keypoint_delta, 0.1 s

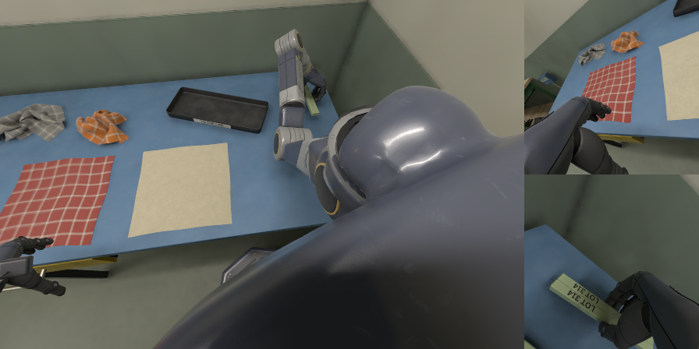R 187 546 646, -1 100 2, 98 0 21, 22, tips 15 26 124, 22 63 126, 5 63 125, -12 63 121, -28 60 109. L -439 453 24, 0 100 0, 64 0 -77, 96, tips 15 12 123, 21 -106 124, 4 -106 125, -13 -107 122, -28 -104 102. Base. Head -40 62. Camera 1452, 0 88 47, 100 0 0

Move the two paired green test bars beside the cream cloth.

R486492485514499499484499498t502527491i499484495m499493497r500496499l500500500 L500500499500500501500500501 B500500500
